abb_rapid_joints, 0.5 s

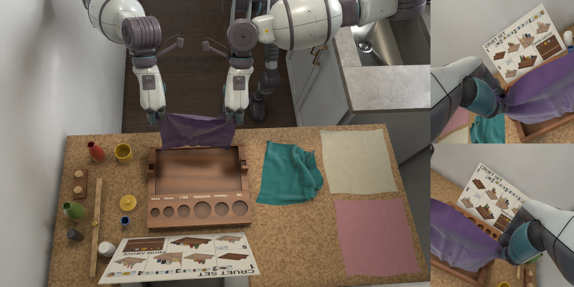R joints 110 74 -60 109 74 -77 31, 719 -428 304, 9 1 -100, 99 4 9, 0, tips 17 46 153, 30 59 153, 6 62 154. L joints 147 8 -103 97 75 -78 94, 713 -208 288, 9 -1 -100, -100 -2 -9, 0, tips 19 -51 154, 31 -64 155, 5 -62 154. Torso joints 438. Base. Camera 1214 -303 1214, -40 4 -91, 3 100 3
T_ROB_R: MoveAbsJ [110.3,74.0,-59.6,109.0,74.1,-76.6,31.4], vmax, fine, tool0;
T_ROB_R: g_MoveTo 0.0;
T_ROB_R: Set_thumb [17.3,46.1,153.3];
T_ROB_R: Set_index [29.5,58.6,153.4];
T_ROB_R: Set_middle [5.8,62.3,154.0];
T_ROB_L: MoveAbsJ [146.6,7.7,-103.1,97.1,75.2,-77.9,93.8], vmax, fine, tool0;
T_ROB_L: g_MoveTo 0.0;
T_ROB_L: Set_thumb [19.5,-50.6,153.7];
T_ROB_L: Set_index [30.6,-64.2,155.3];
T_ROB_L: Set_middle [5.2,-61.8,154.3];
Set_torso [438.0];
Set_base [0.0,0.0,0.0];

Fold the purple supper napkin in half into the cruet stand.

T_ROB_R: MoveAbsJ [108.5,80.7,-59.4,116.7,75.7,-74.3,33.9], vmax, fine, tool0;
T_ROB_R: Set_thumb [22.3,59.8,149.5];
T_ROB_R: Set_index [29.1,53.0,151.2];
T_ROB_R: Set_middle [6.0,59.8,152.9];
T_ROB_L: MoveAbsJ [147.8,7.6,-103.0,104.3,74.5,-80.0,100.7], vmax, fine, tool0;
T_ROB_L: Set_thumb [22.2,-64.6,148.8];
T_ROB_L: Set_index [29.3,-52.3,150.7];
T_ROB_L: Set_middle [5.8,-57.5,152.2];
Set_base [0.1,0.0,0.0];
